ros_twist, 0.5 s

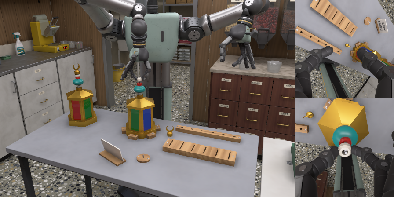R 405 -33 1132, 0 -2 -100, -6 -100 2, 17, tips 0 -18 144, 23 81 144, 0 17 146, -23 79 145. L 523 359 1243, 26 -35 -90, 23 -88 41, 40, tips 0 30 145, 23 -103 129, 0 -28 147, -23 -102 129. Base. Camera 1613 140 1489, -93 -10 -36, -10 99 -2

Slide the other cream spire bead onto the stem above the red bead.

right_twist: {linear: {x: -0.001, y: 0.001, z: -0.018}, angular: {x: -0.01, y: 0.01, z: 0.00}}
right_gripper: {position: 0.002}
right_thumb: {thumb_x: 0.000, thumb_y: 0.000, thumb_z: 0.000}
right_index: {index_x: 0.000, index_y: 0.000, index_z: 0.000}
right_middle: {middle_x: 0.000, middle_y: 0.000, middle_z: 0.000}
right_ring: {ring_x: 0.000, ring_y: 0.000, ring_z: 0.000}
left_twist: {linear: {x: -0.001, y: 0.000, z: 0.000}, angular: {x: 0.00, y: 0.00, z: 0.00}}
left_gripper: {position: 0.040}
left_thumb: {thumb_x: 0.000, thumb_y: 0.000, thumb_z: 0.000}
left_index: {index_x: 0.000, index_y: 0.000, index_z: 0.000}
left_middle: {middle_x: 0.000, middle_y: 0.000, middle_z: 0.000}
left_ring: {ring_x: 0.000, ring_y: 0.000, ring_z: 0.000}
cmd_vel: {linear: {x: 0.000, y: 0.000}, angular: {z: 0.000}}
